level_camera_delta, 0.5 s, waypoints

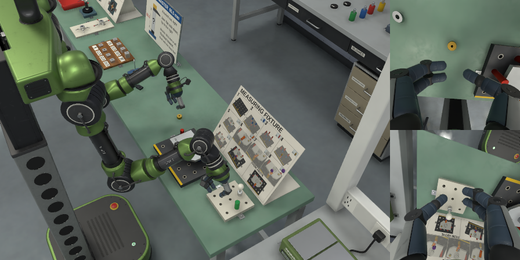R 81 1216 853, 0 100 0, -78 0 62, 28, tips 0 -23 146, 12 22 146, -12 22 147. L -89 1270 1371, 0 100 0, 52 0 -86, 27, tips 0 22 128, 12 -22 130, -12 -21 130. Base. Camera 1367, 0 72 69, 100 0 0

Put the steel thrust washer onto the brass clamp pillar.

R500500500500500500499t500500500i500500500m500500500 L494536651500502499503t500502501i500500501m500498501 B500500500
